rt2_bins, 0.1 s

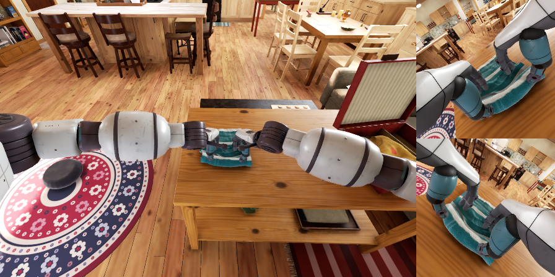R 709 -141 843, 3 9 -100, 98 21 5, 45, tips 21 26 153, 30 91 155, 6 91 154. L 716 -22 844, 4 -9 -100, -97 23 -6, 45, tips 21 -25 153, 30 -91 155, 6 -91 154. Base. Head 0 45. Camera 195 0 1449, 71 0 -71, 0 -100 0

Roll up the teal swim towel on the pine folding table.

0 125 128 126 128 126 128 158 128 128 128 128 128 128 128 128 128 126 128 126 128 126 128 158 128 128 128 128 128 128 128 128 128 128 128 128 128 128
